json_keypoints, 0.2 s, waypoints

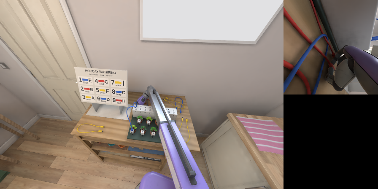R 649 448 904, -2 58 -82, -100 2 3, 0, tips 17 38 102, 19 60 103, 6 35 85, -8 31 76, -18 32 69. Base. Head 18 43. Camera 34 198 1686, 70 23 -68, 31 -95 0
{"arm": {"points": [651.4, 379.3, 1002.5, 659.4, 448.2, 904.0, 639.4, 448.6, 904.7], "thumb": [17.4, 37.7, 102.4], "index": [18.9, 60.3, 102.9], "middle": [6.3, 34.9, 84.9], "ring": [-8.4, 31.1, 76.4], "little": [-17.9, 31.8, 68.6]}, "base": [0.0, 0.0, 0.000], "head": [0.320, 0.744]}

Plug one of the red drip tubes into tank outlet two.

{"arm": {"points": [651.5, 379.0, 1012.2, 659.5, 448.2, 914.0, 639.3, 448.7, 914.7], "thumb": [20.4, 56.8, 90.4], "index": [22.9, 42.3, 90.9], "middle": [6.3, 32.8, 78.5], "ring": [-8.3, 29.8, 71.2], "little": [-16.0, 30.0, 61.9]}, "base": [0.4, 0.0, 0.000]}
